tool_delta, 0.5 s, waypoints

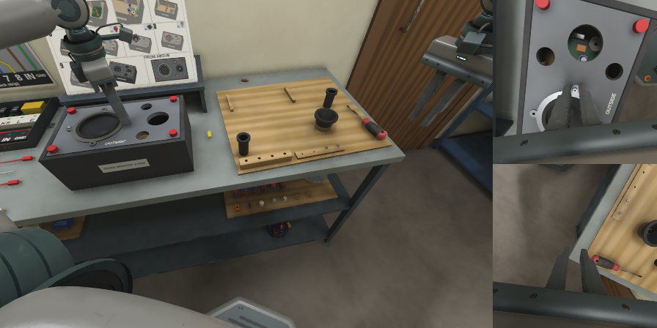R 432 342 436, 0 100 0, -52 0 85, 20. L -332 376 479, 0 100 0, 54 0 -84, 15. Base. Camera 1321, 0 77 64, 100 0 0

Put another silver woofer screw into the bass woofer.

R501500500500500500500 L500500499500500363500 B500500500
